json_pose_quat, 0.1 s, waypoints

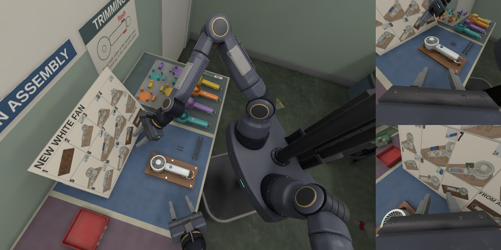R 582 -219 81, 70 12 -71, 18 -98 0, 40. L 473 67 90, 3 -82 -57, -100 -4 0, 50. Base. Camera 537 106 773, -23 -44 -87, -96 27 12
{"right": {"position": [0.582, -0.219, 0.081], "rotation": [0.033, -0.920, -0.082, -0.382], "gripper": 0.040}, "left": {"position": [0.473, 0.067, 0.090], "rotation": [0.321, 0.639, -0.614, 0.335], "gripper": 0.050}, "base": [0.000, 0.000, 0.000]}

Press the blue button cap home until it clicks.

{"right": {"rotation": [0.033, -0.921, -0.078, -0.379]}, "left": {"rotation": [0.316, 0.644, -0.610, 0.337]}, "base": [0.000, 0.001, 0.000]}
